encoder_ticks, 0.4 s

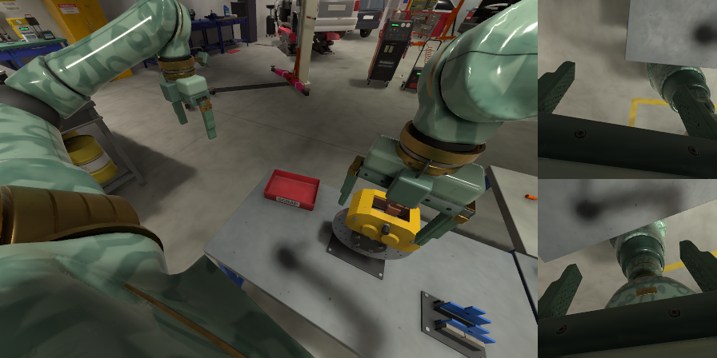R joints 123 12 -99 105 146 -97 119, 349 9 443, 0 0 -100, 0 -100 0, 110. L joints 133 88 -105 112 158 -145 83, 332 463 457, 0 0 -100, 0 -100 0, 110. Torso joints 417. Base. Camera 105 49 696, 56 43 -71, 61 -79 0
3443,2182,926,3247,3713,943,3399,110,3557,3050,849,3321,3846,400,2996,110,417,0,0,2048

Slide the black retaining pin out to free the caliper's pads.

3417,2234,910,3292,3656,959,3383,110,3535,3025,853,3365,3795,484,3003,110,417,0,0,2048
